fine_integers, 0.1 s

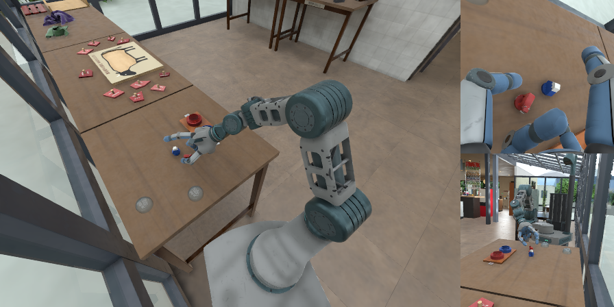R 509 190 63, 26 70 -66, 94 -34 0, 67, tips 0 -43 158, 93 0 158, 0 43 157, 24 0 98. Base. Camera 12 143 651, 59 -16 -79, -26 -96 0
50889,19047,6318,-20476,-14335,-9222,6706,0,-4313,15757,9320,0,15758,0,4293,15723,2352,0,9843,0,0,0

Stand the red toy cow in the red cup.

50887,19061,4612,-20475,-14334,-9242,6713,0,-4308,15760,9309,0,15763,0,4300,15717,2343,0,9897,20,0,5
